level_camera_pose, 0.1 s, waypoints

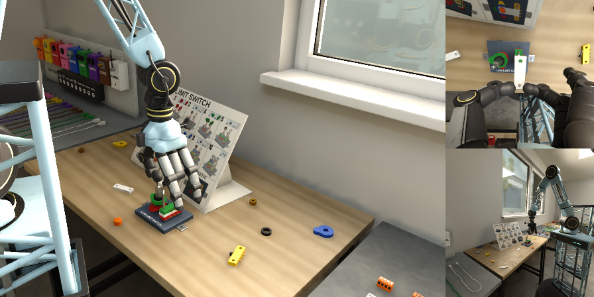R -136 502 846, 0 100 -1, 72 -1 -70, 12, tips 0 -20 158, 30 94 176, 0 16 160, -30 99 175. Camera 636, 1 43 90, 100 -3 0
R466626462500600499572499430012t500500500i500500500m500500500r500500500

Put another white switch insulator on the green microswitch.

R466626462500600500572500431000t500504498i500501500m500493497
